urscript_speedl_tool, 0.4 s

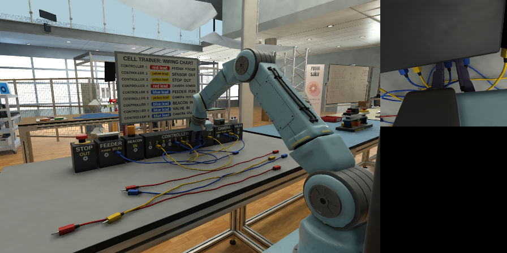R 16 231 1006, -20 94 29, 83 0 55, 21. Base. Camera 293, 0 17 99, 100 1 0

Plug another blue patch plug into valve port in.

speedl(in_tool([0.006, -0.004, -0.038, 0.00, 0.00, 0.00]), a=5)
rq_move(182)
set_base([0.000, 0.000, 0.000])
